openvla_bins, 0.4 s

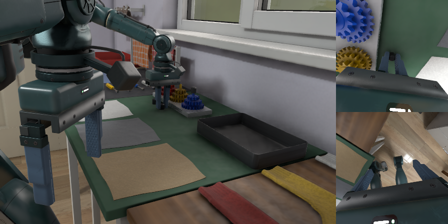R -124 73 390, -3 95 32, -23 30 -92, 110. L -21 -26 1042, -4 95 32, -89 11 -44, 17. Base. Camera 327, 3 -95 -32

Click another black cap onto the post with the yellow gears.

128 128 128 128 128 128 255 129 99 118 128 128 128 0 128 128 128
